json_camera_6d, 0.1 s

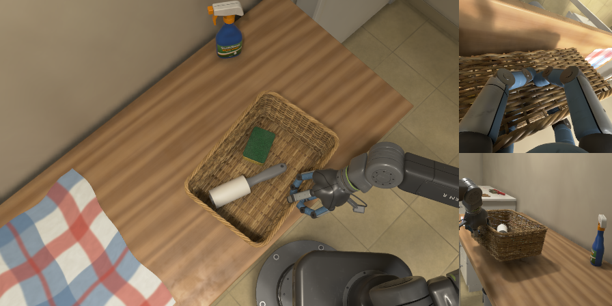R 171 121 941, -59 39 71, -75 7 -66, 11, tips 0 -10 148, 6 1 138, -9 16 143, -17 3 143. Camera 1048, 0 -30 -95
{"arm": {"position": [0.171, 0.121, 0.941], "rotation": [0.305, 0.920, -0.246, -0.751, 0.073, -0.656], "gripper": 0.011, "thumb": [0.000, -0.010, 0.148], "index": [0.006, 0.001, 0.138], "middle": [-0.009, 0.016, 0.143], "ring": [-0.017, 0.003, 0.143]}}

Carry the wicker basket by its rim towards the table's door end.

{"arm": {"position": [0.199, 0.070, 0.956], "rotation": [0.303, 0.925, -0.230, -0.742, 0.078, -0.666], "gripper": 0.000, "thumb": [0.000, 0.011, 0.134], "index": [0.001, 0.001, 0.136], "middle": [0.002, 0.001, 0.134], "ring": [-0.002, 0.000, 0.135]}}
